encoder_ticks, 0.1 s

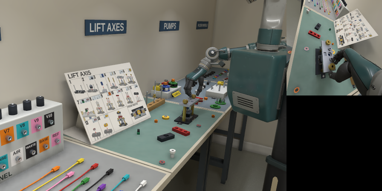R joints 106 57 -114 105 -57 50 132, 491 -126 122, 0 0 -100, 14 99 0, 33, tips 15 23 124, 23 73 125, 6 70 125, -9 39 64, -21 39 58. Torso joints 694. Base. Camera -513 929 504, 78 -57 -27, -58 -82 5
3256,2693,756,3245,1397,2617,3549,33,15,23,124,23,73,125,6,70,125,-9,39,64,-21,39,58,694,0,0,2048

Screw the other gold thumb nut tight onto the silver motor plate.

3189,2616,834,3116,1504,2832,3221,34,15,23,124,24,75,126,6,69,125,-10,40,65,-21,39,58,694,0,0,2048
